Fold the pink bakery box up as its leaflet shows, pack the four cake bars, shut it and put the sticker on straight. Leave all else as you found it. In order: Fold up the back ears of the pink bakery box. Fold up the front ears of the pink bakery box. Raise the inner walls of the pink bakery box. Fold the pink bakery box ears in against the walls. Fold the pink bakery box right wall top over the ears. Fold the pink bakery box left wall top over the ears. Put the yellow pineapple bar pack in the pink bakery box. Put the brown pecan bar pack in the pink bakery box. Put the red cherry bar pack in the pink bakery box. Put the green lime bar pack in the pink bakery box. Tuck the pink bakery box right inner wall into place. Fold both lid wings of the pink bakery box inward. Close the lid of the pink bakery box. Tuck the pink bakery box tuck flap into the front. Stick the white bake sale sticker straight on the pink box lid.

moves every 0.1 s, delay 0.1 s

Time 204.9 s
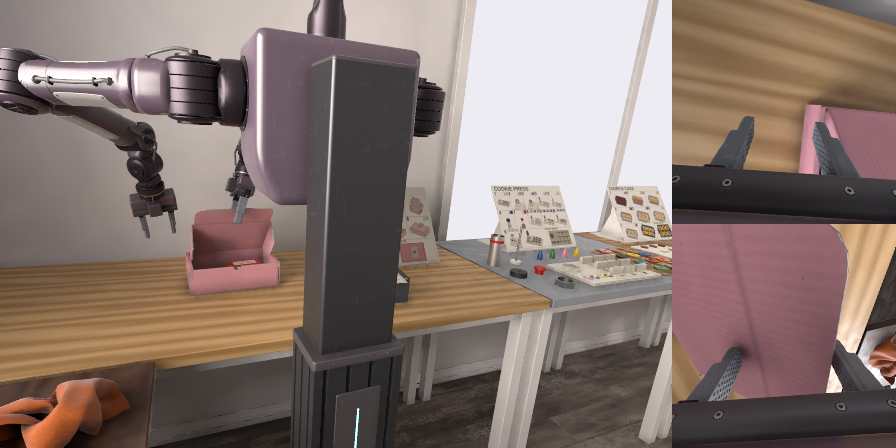C514 R432568515485591461542471414086e515481532 L381580525505594533589480542065e368486438

Re497504500 L538517546492503484500e526514568
L543524536493503489500
L544528525494503494500
L538524516496502497500
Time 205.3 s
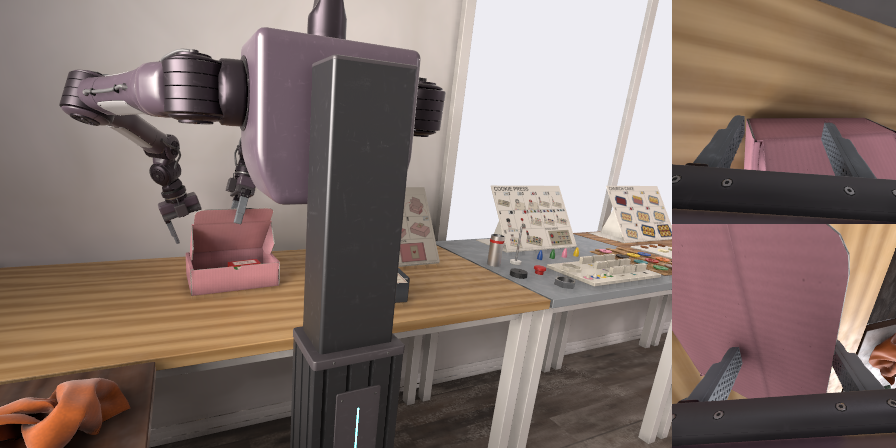C514 R432568515485591461542471414086e515482532 L398590544527594519585468541077e380493464

L527518508498501498500
L514508503
hold
L500499499
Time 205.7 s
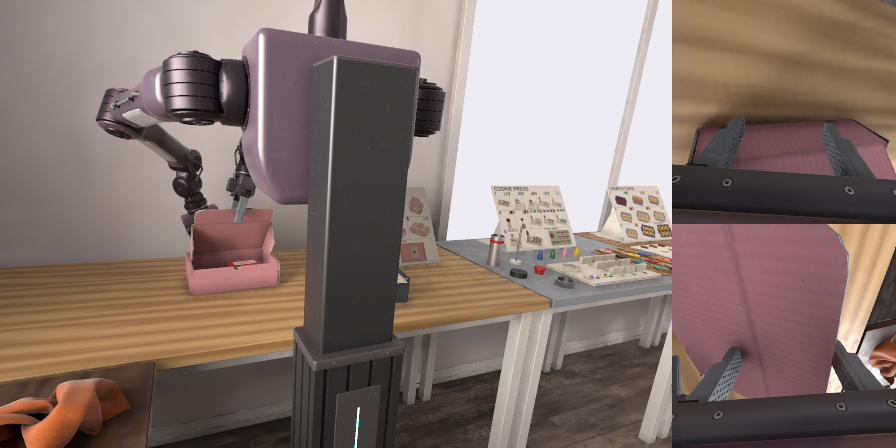C514 R432568515485591461542471414086e515482532 L408597548530594516585466541077e385497469

hold
L501499499500500500533
L497497496499501498500
L489495492499502495500
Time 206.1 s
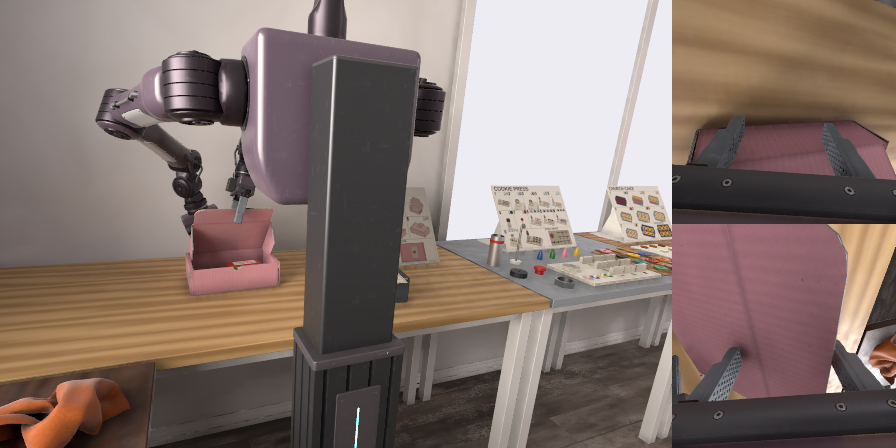C514 R432568515485591461542471414086e515482532 L407597548530594516585466541077e384497469

L481492488499502491500
L477490485499504488500
L480490480498504487500
L488491474498503488500
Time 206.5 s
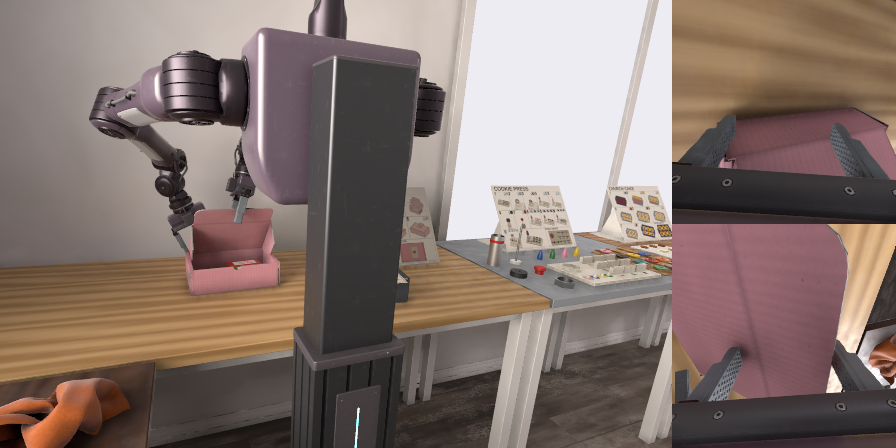C514 R432568515485591461542471414086e515482532 L398593542545589512581454538108e382496465

L498495473499503493500
L507499475
L514501482500500499500
L516502490
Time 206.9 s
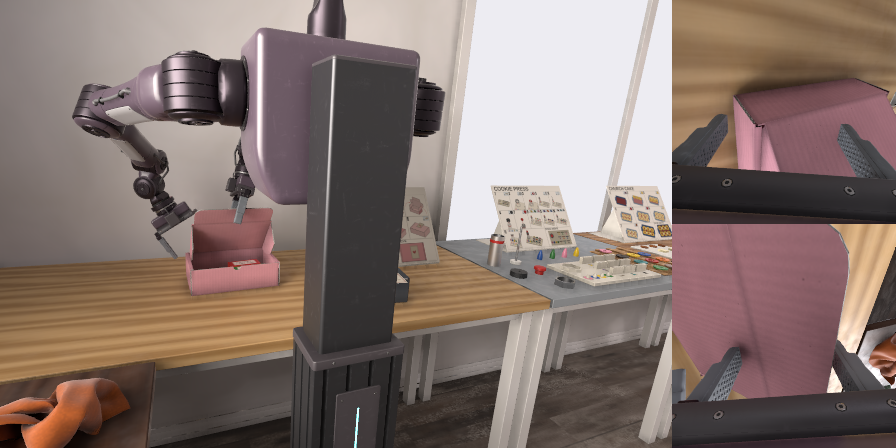C514 R432568515485591461542471414086e515482532 L398592532553584510577448536110e376496457

L515502496
L511502498
R501496501 L507500499
R501491502500500500524 L504499499
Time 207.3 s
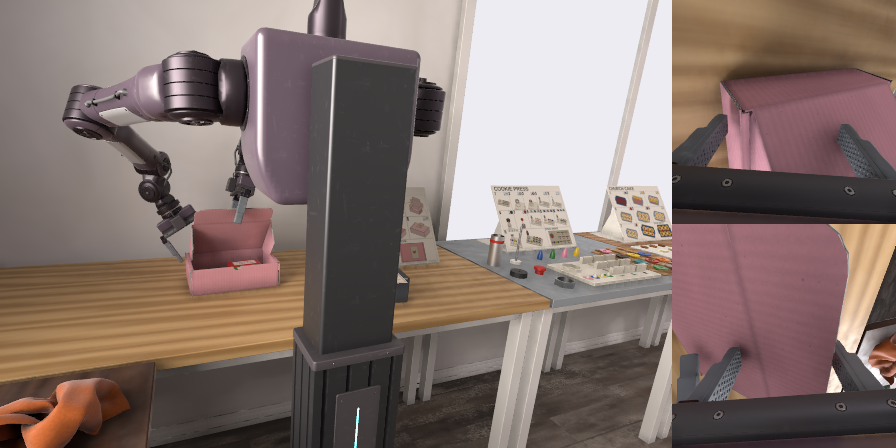C514 R432567515485591461542470414086e515482532 L403593530553584510577447536110e376497456

R510478505501499500500
R526463510502498500500
R543466515505493500500
R555483519510486499500e533474504
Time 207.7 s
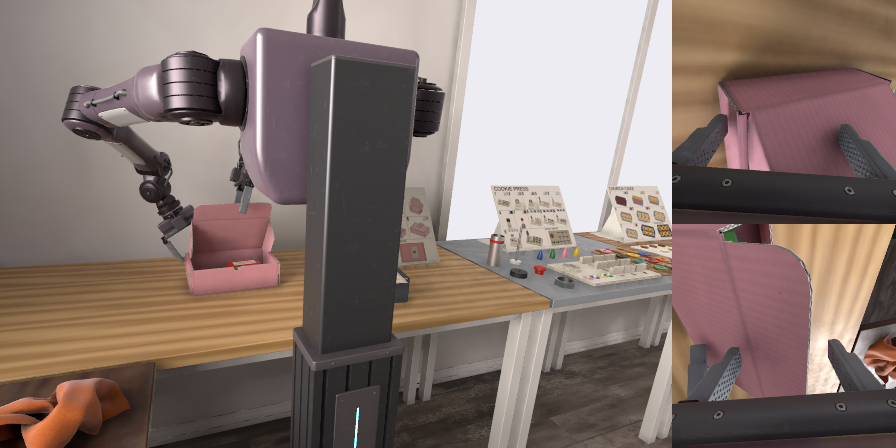C514 R439556519486592463544473415093e525474535 L403593530554584510577447536110e376497456

R560497522513482498500e534476502
R561502522514480498500e534480500
R559506521516479498500e533483498
R556508520517477498500
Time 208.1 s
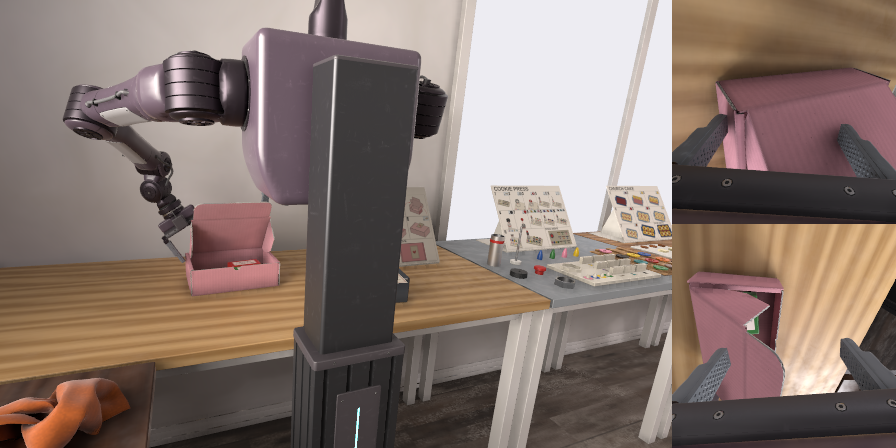C514 R465555529495598480567489426110e542464535 L403593530553584510577447536110e376497456

R543513513519475498500
R524520503520474498500
R511524497521473497500
R505525495522472497500
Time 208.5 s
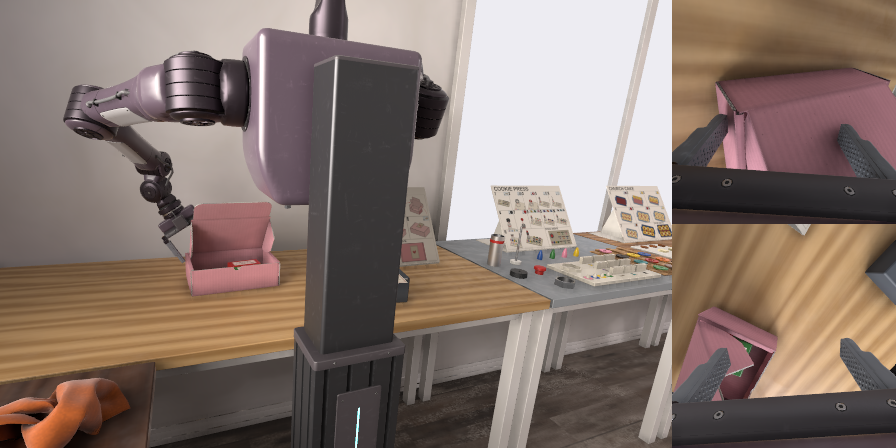C514 R480562533500600509590504457110e546462534 L403593530553584510577447536110e376497456

R504524494521472498500e477501500
R505523494521472499500e474503499
R506523494521473499500
R505523493521473499500
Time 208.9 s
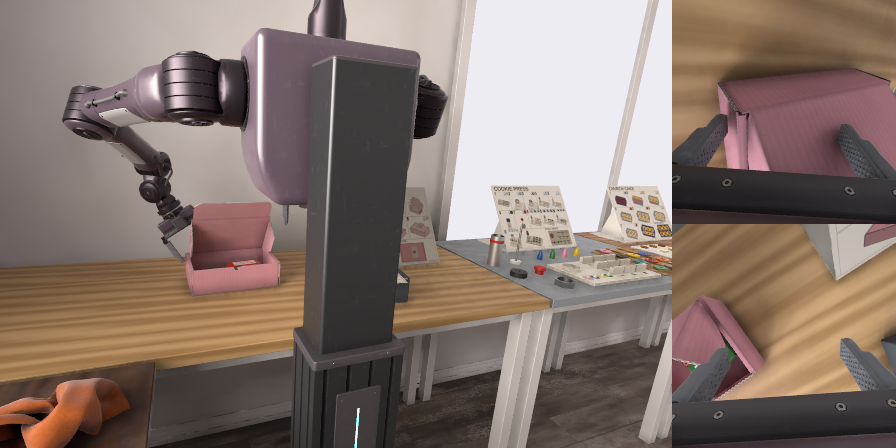C514 R482573531491591540600509502110e534464534 L403593530554584510577447536110e376497456

R497526494520474499500e475533504
R487530495518477499500e482550506
R480529496512484499500e489549505
R476523498e494538501
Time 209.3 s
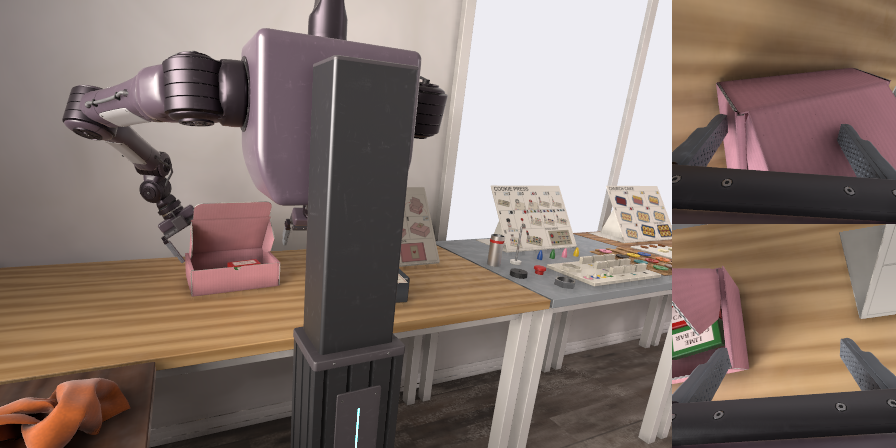C514 R478586529475578557592501540110e525482536 L403593530553584510577447536110e376497456

R482514499e495522499 Le503498505
R493505499501500501500
hold
hold
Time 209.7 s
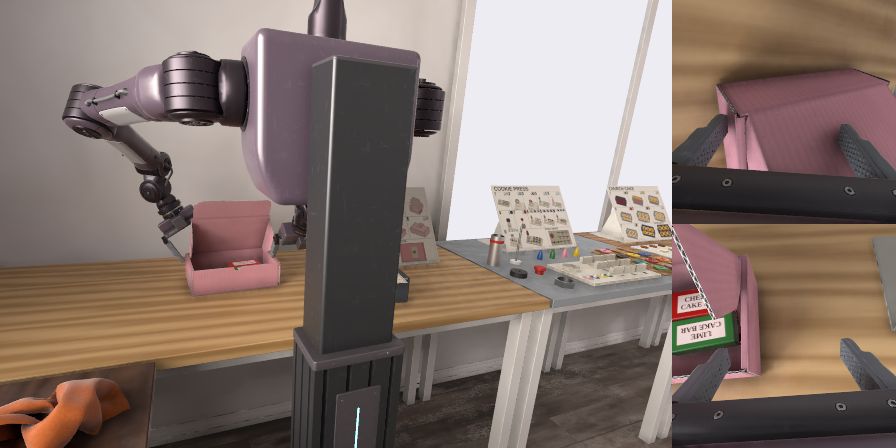C514 R472591529473576559591499542110e523488535 L403593530554584510577447536110e376497456

hold
hold
R497511507499499500500e511505503
R493522515499498500500e518512504
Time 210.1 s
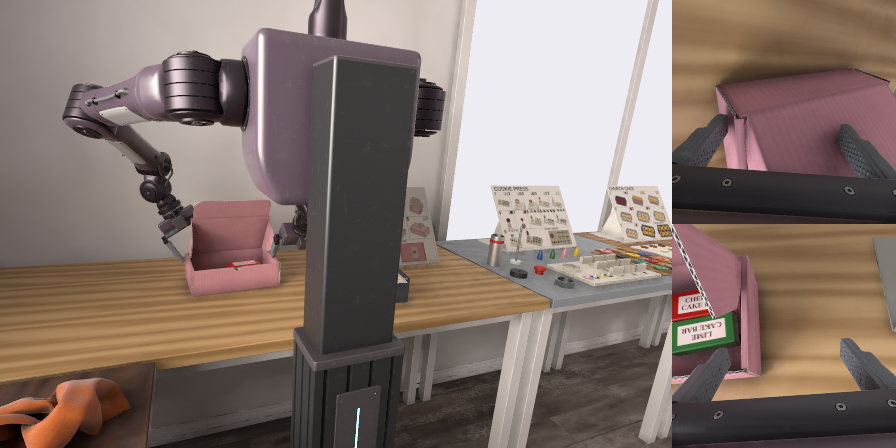C514 R471592529472576558590500543110e525489536 L403593530553584510577447536110e376497456

R493525520e516515503
R492525520e512517502
R493520516e510516500
R495514512e508512500
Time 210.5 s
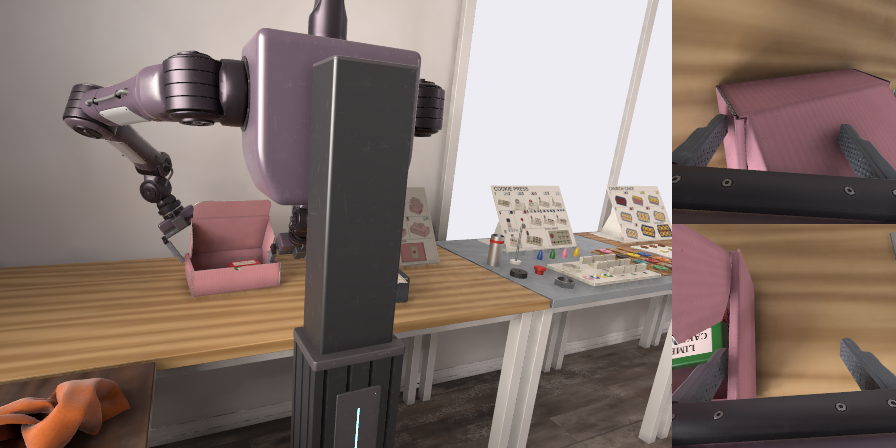C514 R468603538472577558590500544110e531497536 L403593530553584510577447536110e376497456

R497511507e505509500
R499508503e503508499
R501504500
R501501500
